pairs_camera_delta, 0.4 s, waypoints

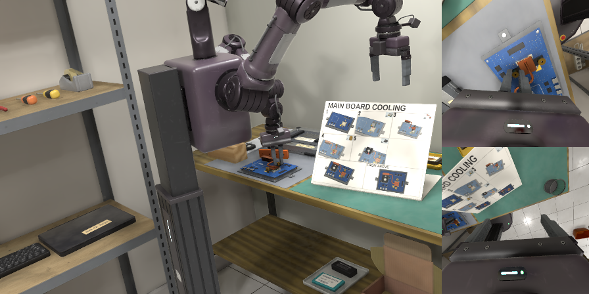R 486 -195 1406, 15 94 31, 40 23 -89, 110. L 222 55 1899, 15 94 31, -98 17 -4, 14. Base. Camera 717, -15 -94 -31

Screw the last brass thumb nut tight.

R: position x=+0 y=+0 z=+1 | L: position x=+0 y=+0 z=+0 rotation rx=+5.4 ry=+33.1 rz=+11.0 grip=+15 | base forward=+0 left=+0 turn_left=+0.0
